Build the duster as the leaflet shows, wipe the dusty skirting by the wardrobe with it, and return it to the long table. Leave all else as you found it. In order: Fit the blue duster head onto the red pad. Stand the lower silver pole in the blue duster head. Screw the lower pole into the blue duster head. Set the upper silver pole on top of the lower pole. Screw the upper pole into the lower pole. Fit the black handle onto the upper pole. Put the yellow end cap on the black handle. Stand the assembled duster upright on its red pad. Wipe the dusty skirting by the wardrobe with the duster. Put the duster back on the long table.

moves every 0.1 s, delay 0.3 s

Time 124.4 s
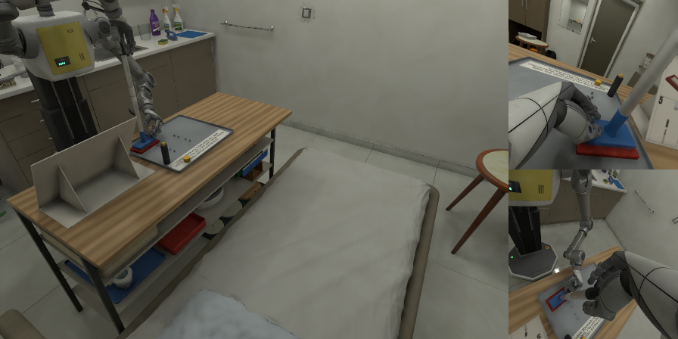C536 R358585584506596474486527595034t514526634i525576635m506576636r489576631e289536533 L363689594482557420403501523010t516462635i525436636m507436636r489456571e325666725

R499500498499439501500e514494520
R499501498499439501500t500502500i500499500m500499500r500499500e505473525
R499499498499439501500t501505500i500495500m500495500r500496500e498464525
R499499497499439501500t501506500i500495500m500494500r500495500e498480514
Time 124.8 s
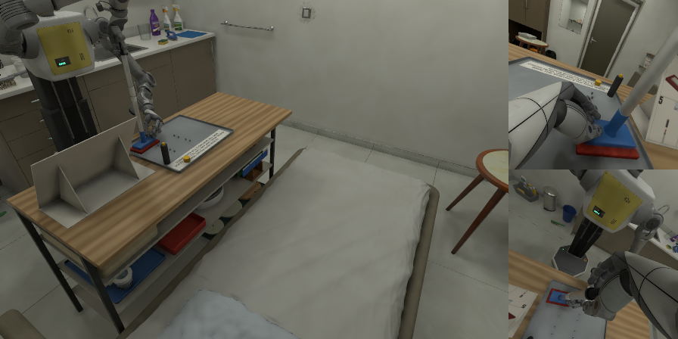C536 R358585584524596487417527549034t514526634i525576635m506576636r489576631e297539540 L363689594481557420403501523010t516462635i525436636m507436635r489456571e325666725

R499499497499447500500t501505500i500495500m500494500r500495500
R500501497499460500500t501504500i500495500m500494500r500495500e499501498
R501501497499476500500t501504500i500495500r500495500e498494502 Lm498492505
R500500499t501512497i499494498m500497499r500494500e498491505
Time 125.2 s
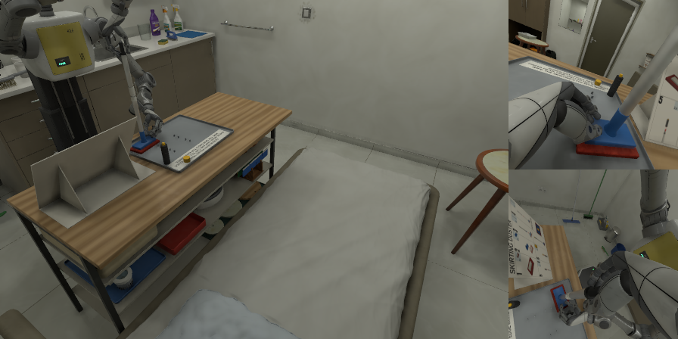C536 R358585584525596509409526467024t515531634i525571636m506571636r489572631e296531545 L363689594481557420403501523011t516462635i525436636m507435635r489456571e325666725

R499500501500507500500t503528489i498486494m500494496e499492506
R499500501500521500500t504537483i497480492m500491495
R499499500500537500500t503531487i497482493 Lm497491505
R499499501500551500500t503531486i497479492m500488495r500498500e499493506
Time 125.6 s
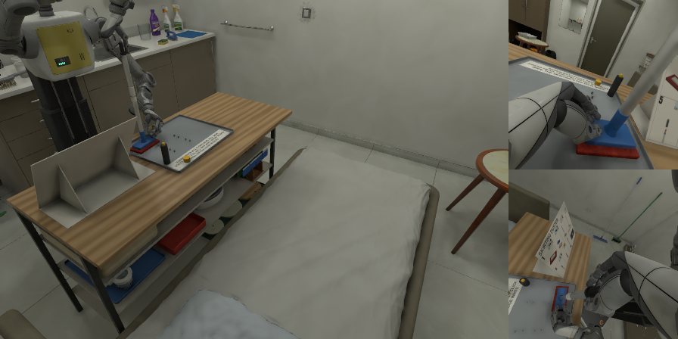C536 R358585584521597515422526443018t516534634i525568635m506567636r489565631e295528546 L363689594481557420403501523010t516462635i525436636m507436635r489456571e325666725

R499499502500559500500t503530487i497480493m500489496
R499499502500561500500t503528488i497481493
R499499501501561500500t502526489i497483494m500490496
R500499501501561499500t502524491i497484495m500491497e485490491 Lm498491504
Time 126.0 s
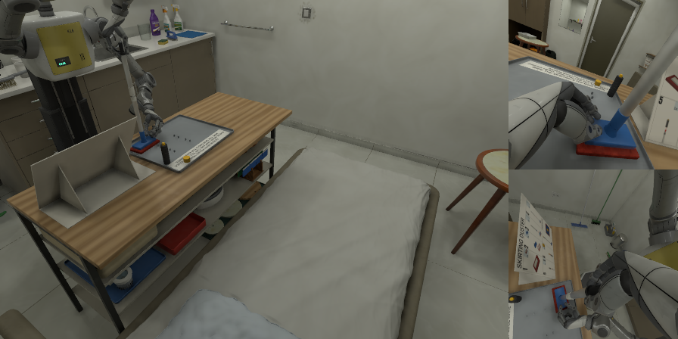C536 R358585584526597500404526496016t516536634i526568635m506567635r489563631e295525548 L363689594481557420403501523010t516462635i525436636m507436635r489456571e325666725

R501499501501562499500t501522492i498485495m500492497e482492486
R501499501501561499500t501521492i498486495
R501499500501561500500t501520493m500493497
R502499500501562500500t501519493i498488496e475486489
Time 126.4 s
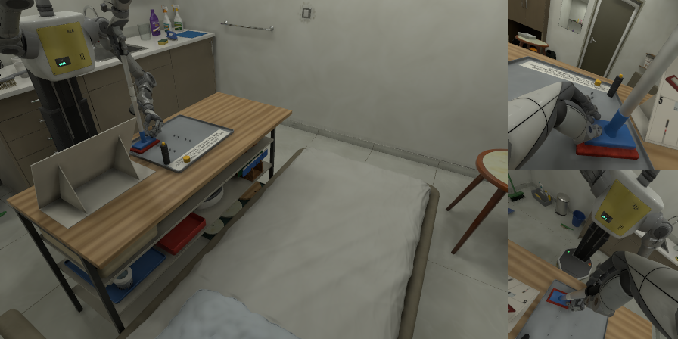C536 R359585584517596480436527572016t516535634i525568635m506567635r489562631e290522545 L363689594481557420403501523010t516462635i525436636m507436635r489456571e325666725

R502499500501562499500t501520493
R502499500500561499500t501521493i498487496
R502499500500561499500t501523492i497486495
R502499500500561499500t501523491e477457535
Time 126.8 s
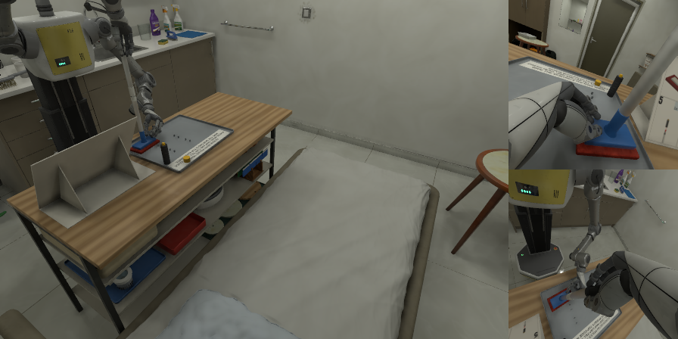C536 R359585584495596474516527595016t516535634i526568635m506567635r489562631e280516541 L363689594481557420403501523010t516462635i525436636m507436635r489456571e325666725

R501499499500561499500t501523492
R501499498500561499500t501523491e486463549
R500499497500561499500t502524491i498485495m500492497e492477536
R500499497499561499500t501524491e498486528
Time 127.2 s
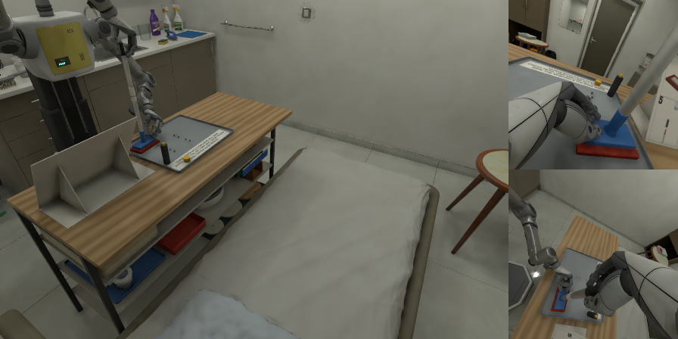C536 R359586584477596487583527548016t516535634i525568635m506567635r489562631e271500554 L363689594482557420403501523010t516462635i525436636m507436635r489456571e325666725

R499500497499561499500t501524491e504492522
R499499498499561500500t501524491e510498517
R499499498500561500500t501523491e514501518
R499500498500561500500t501521492i498487495m500493497e517503521
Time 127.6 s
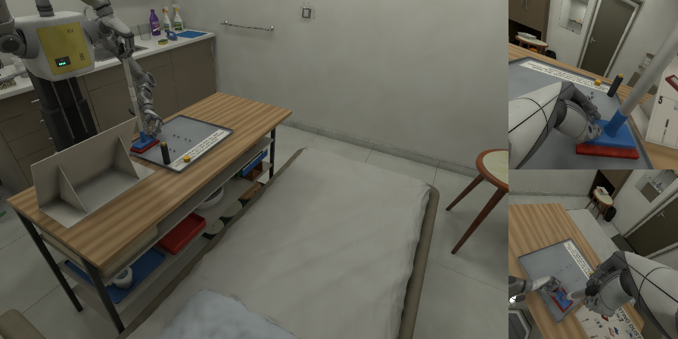C536 R359586583476596510590526465016t516535634i525568635m506567635r489562631e270493566 L363689594481557420403501523010t516462635i525436636m507436635r489456571e325666725

R498499499499552500500t500510497i499494498m500497499e517504519 Lm499492505
R498499500499540501500t500499500i500501500m500501500
R498499499500525501500r500501500e510505506
Rm500501500
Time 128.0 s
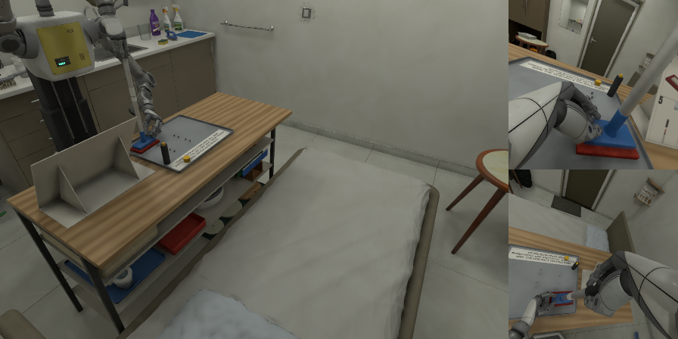C536 R359586583492597525532526409017t516535634i526568635m506567635r489562631e275493574 L363689594481557420403501523010t516462635i525436636m507436635r489456571e325666725

R499500498t500499500i500501500r500502500
Rt500499500i500502500m500502500r500503500 Lm498491504
Rt499494500i500506500m500506500r500507500
R500500500500498500500t499493500i499506500m500506500r500511500
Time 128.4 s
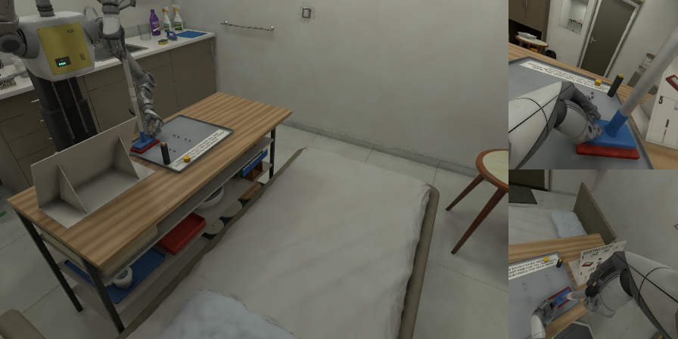C536 R358586583499597526503526404021t516533634i526570636m506569635r489563631e278494575 L363689594481557420403501523010t516462635i525436636m507436636r489456571e325666725

R501500499500488500500i499503500r500510500
R501500499500475500500 Lm497492504
R501500499500458500500
R501500499500446500500e487508459
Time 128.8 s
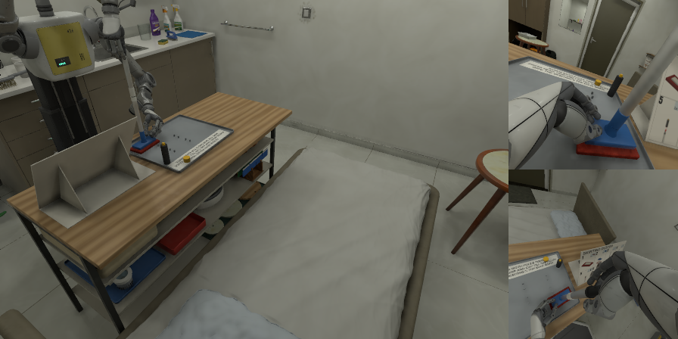C536 R359586584499597526506526404032t515527634i525576636m506575635r489572631e277495574 L363689594481557420403501523010t516462635i525436636m507436636r489456571e325667725

R501500500500441499500
R501501502501439499500e490519453
R501501502501439500500
R501500502501439500500
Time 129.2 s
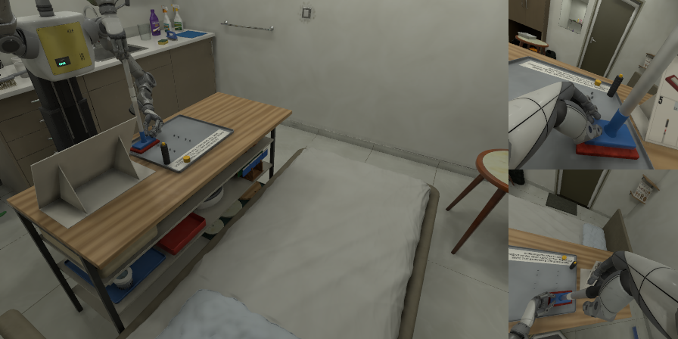C536 R359586583483597519563526426034t514526634i525576636m506576635r489576631e273498559 L363689594481557420403501523010t516462635i525436636m507436635r489456571e325666725

R500500501501439500500e503534460
R500500501501439500500
R499500502501440500500 Lm498492504
R498500502501439500500e519539479
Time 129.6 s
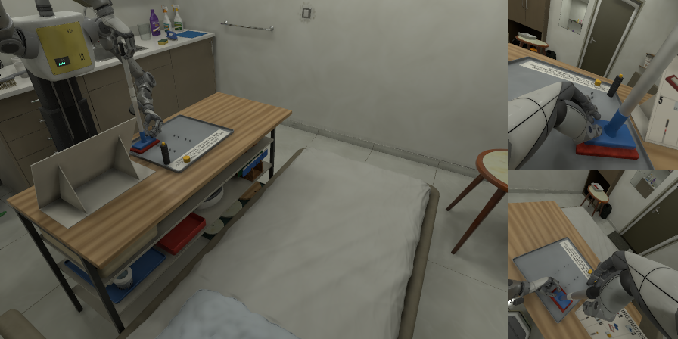C536 R359586584474597498596526502034t514525634i525576636m506576635r489576631e272510541 L363689594481557420403501523010t516462635i525436636m507436635r489456571e325666725

R498500502501439500500
R498500502500439501500e527534496
R497500501500439501500
R497500501500439501500e530526509
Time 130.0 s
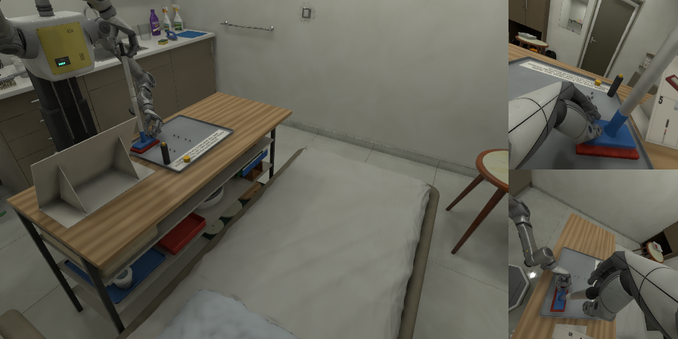C536 R359586584485597479560526576034t514525634i525576636m506576635r489576631e278525532 L363689594482557420403501523010t516462635i525436636m507436635r489456571e325666725

R497501500500439502500
R497501499500438502500e529518517
R498501499499438501500
R498500499499439501500e521508518 Lm499493505
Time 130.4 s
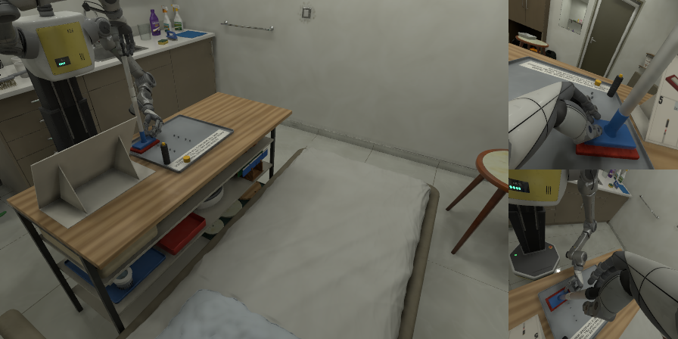C536 R358585584507596474480527594034t514525634i525576636m506576635r489576631e289536534 L363689594482557420403501523010t516462635i525436636m507436635r489456571e325667725

R498500498499439501500e512487522
R499500498499439501500t500501500i500498500m500498500r500498500e502469525
R499499497499439501500t501505500i500494500m500495500r500495500e497468522
R499499497499441501500t501508501m500495500r500495500e499484512 Lm498492504
